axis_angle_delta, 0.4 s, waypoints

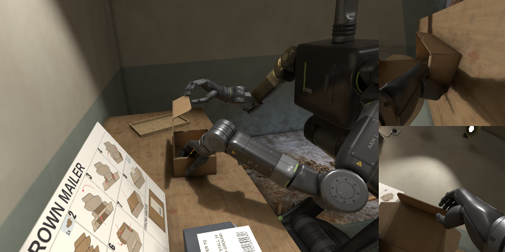R 505 -131 1030, 88 29 -36, 40 -6 92, 20, tips 16 35 123, 21 71 124, 3 70 127, -13 70 122, -27 67 110. L 563 40 830, 62 -9 -78, 25 96 10, 7, tips 19 -40 123, 20 -64 124, 5 -62 125, -12 -59 121, -27 -60 109. Base. Camera 646 714 1277, -13 -91 -39, -98 17 -6

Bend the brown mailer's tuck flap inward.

right position: 0.2 -4.7 -0.6; rotation: 0.51 0.85 0.15 24.1; gripper: 3.4; thumb: -0.1 -1.1 0.1; index: 0.0 0.3 0.1; middle: 0.1 0.1 -0.1; ring: 0.0 0.3 0.0; little: 0.0 0.6 -0.1
left position: -0.9 0.5 3.9; rotation: -0.20 0.42 0.88 5.2; gripper: 3.1; thumb: -0.3 1.5 0.0; index: 0.1 -1.0 0.1; middle: 0.0 -0.7 0.0; ring: 0.0 -1.0 0.1; little: 0.0 -1.1 0.0
